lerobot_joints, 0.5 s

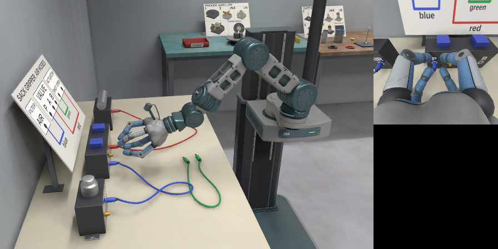R joints 8 72 43 100 11 -30 144, 286 -667 116, 0 -93 -38, -71 26 -66, 34, tips 0 -27 158, 27 0 157, 0 27 158, -27 0 157. Torso joints 590. Base. Camera 1406 -604 747, -88 12 -45, 14 99 0
{"j1.pos": 7.7, "j2.pos": 72.0, "j3.pos": 42.8, "j4.pos": 99.5, "j5.pos": 10.7, "j6.pos": -29.5, "j7.pos": 144.4, "grip.pos": 21, "thumb_x.pos": 0.0, "thumb_y.pos": -26.5, "thumb_z.pos": 157.5, "index_x.pos": 26.6, "index_y.pos": 0.0, "index_z.pos": 157.3, "middle_x.pos": 0.0, "middle_y.pos": 26.7, "middle_z.pos": 157.6, "ring_x.pos": -26.6, "ring_y.pos": 0.0, "ring_z.pos": 157.4, "t1.pos": 590.0, "forward.pos": 0.0, "left.pos": 0.0, "turn_left.pos": 0.0}

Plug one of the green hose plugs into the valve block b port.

{"j1.pos": 7.6, "j2.pos": 71.9, "j3.pos": 42.9, "j4.pos": 99.4, "j5.pos": 10.9, "j6.pos": -29.5, "j7.pos": 144.4, "grip.pos": 21, "thumb_x.pos": 0.0, "thumb_y.pos": -25.9, "thumb_z.pos": 157.5, "index_x.pos": 26.7, "index_y.pos": 0.0, "index_z.pos": 157.3, "middle_x.pos": 0.0, "middle_y.pos": 26.8, "middle_z.pos": 157.7, "ring_x.pos": -26.3, "ring_y.pos": 0.0, "ring_z.pos": 157.3, "t1.pos": 590.0, "forward.pos": 30.6, "left.pos": 0.0, "turn_left.pos": 0.1}
